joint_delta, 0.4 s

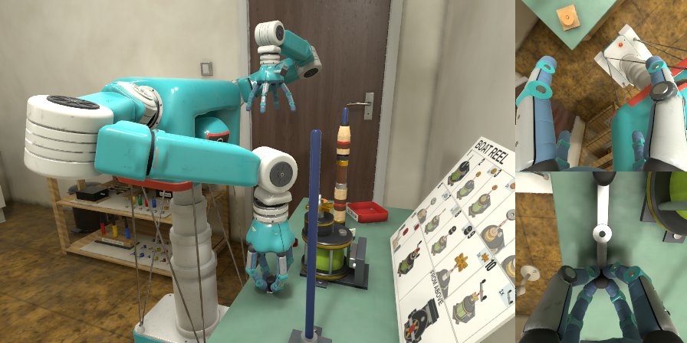R joints 57 79 -65 111 -97 76 -91, 415 -378 26, -1 0 -100, 73 -69 0, 13, tips 0 -11 123, 12 0 123, 0 15 123, -14 0 123. L joints 107 44 -54 122 -60 100 17, 274 84 308, 0 0 -100, 0 -100 0, 126, tips 0 73 123, 73 0 123, 0 -73 123, -73 0 123. Torso joints 353. Base. Camera 560 -841 372, -33 91 -27, 94 33 -2

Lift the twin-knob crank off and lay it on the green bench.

R499500500501499499501513t500491500i509500500m500508500r492500500 L499500499500499500500500
